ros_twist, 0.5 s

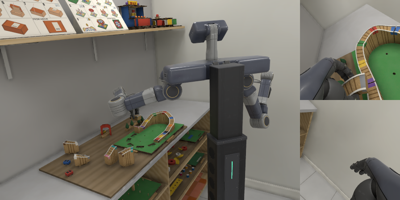R 299 -521 173, 0 0 -100, 83 -56 0, 96, tips 15 -12 123, 21 106 124, 4 106 125, -13 107 122, -28 104 102. L 492 364 139, -7 -10 -99, -81 58 0, 31, tips 15 -23 124, 24 -69 125, 6 -69 125, -10 -42 56, -22 -41 51. Base. Camera -1112 585 725, 94 -20 -28, -23 -97 -8

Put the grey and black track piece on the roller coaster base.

right_twist: {linear: {x: 0.000, y: 0.000, z: 0.000}, angular: {x: 0.00, y: 0.00, z: 0.00}}
right_gripper: {position: 0.096}
right_thumb: {thumb_x: 0.000, thumb_y: 0.000, thumb_z: 0.000}
right_index: {index_x: 0.000, index_y: 0.000, index_z: 0.000}
right_middle: {middle_x: 0.000, middle_y: 0.000, middle_z: 0.000}
right_ring: {ring_x: 0.000, ring_y: 0.000, ring_z: 0.000}
right_little: {little_x: 0.000, little_y: 0.000, little_z: 0.000}
left_twist: {linear: {x: -0.083, y: -0.011, z: 0.002}, angular: {x: 0.00, y: 0.00, z: -0.72}}
left_gripper: {position: 0.016}
left_thumb: {thumb_x: 0.000, thumb_y: 0.000, thumb_z: 0.000}
left_index: {index_x: 0.000, index_y: 0.000, index_z: 0.000}
left_middle: {middle_x: 0.000, middle_y: 0.000, middle_z: 0.000}
left_ring: {ring_x: 0.000, ring_y: 0.000, ring_z: 0.000}
left_little: {little_x: 0.000, little_y: 0.000, little_z: 0.000}
cmd_vel: {linear: {x: 0.000, y: 0.000}, angular: {z: 0.000}}
